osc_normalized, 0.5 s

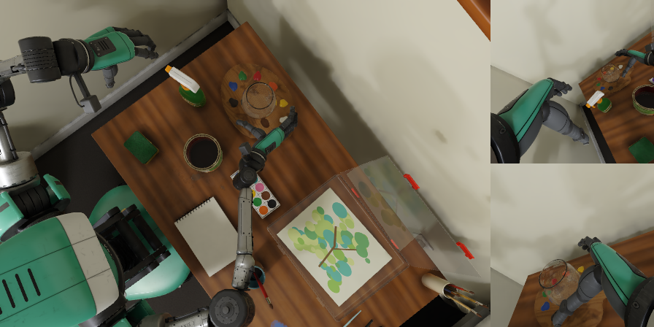R 757 47 886, 35 80 -49, 92 -40 0, 96, tips 16 -34 109, 21 127 109, 4 128 110, -12 129 107, -30 123 86. L 535 266 1175, 0 0 -100, -100 0 0, 96, tips 15 12 123, 21 -106 124, 4 -106 125, -13 -107 122, -28 -104 102. Camera 570 -90 1980, 5 5 -100, 80 -60 1

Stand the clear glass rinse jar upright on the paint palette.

[-0.118, -0.277, 0.410, 0.000, 0.000, 0.000, -1.00, 0.000, 0.000, 0.000, 0.000, 0.000, 0.000, 0.000, 0.000, 0.000, 0.000, 0.000, 0.000, 0.000, 0.000, 0.000, 0.000, 0.000, 0.000, 0.000, 0.000, 0.000, -1.00, 0.000, 0.000, 0.000, 0.000, 0.000, 0.000, 0.000, 0.000, 0.000, 0.000, 0.000, 0.000, 0.000, 0.000, 0.000]
